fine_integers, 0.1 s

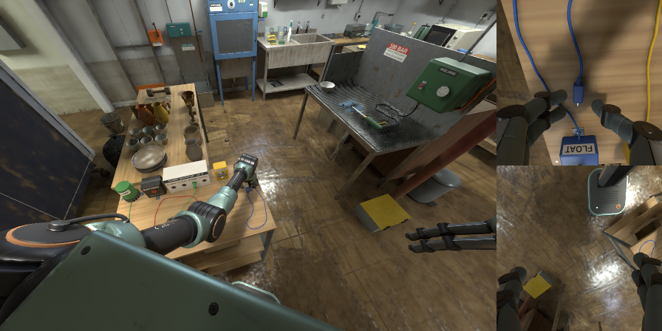R 315 -328 488, 0 0 -100, 0 100 0, 126, tips 0 -75 146, 12 74 147, -12 74 147. L 596 184 52, 12 7 -99, -45 89 1, 30, tips 0 24 146, 12 -23 146, -12 -24 146. Base. Camera 128 21 824, 61 20 -77, 31 -95 0
31505,-32815,48806,-6,-31396,-20,12610,0,-7488,14559,1151,7362,14674,-1152,7362,14674,59630,18410,5182,-7040,29290,573,2989,0,2382,14554,1152,-2264,14616,-1151,-2371,14624,0,0,0

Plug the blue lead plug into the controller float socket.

31428,-32728,48843,-5,-31409,-3,12610,0,-7487,14559,1152,7360,14675,-1151,7361,14675,59797,18104,4790,-6931,29227,561,3027,0,2379,14559,1151,-2252,14621,-1152,-2381,14639,12,8,-2
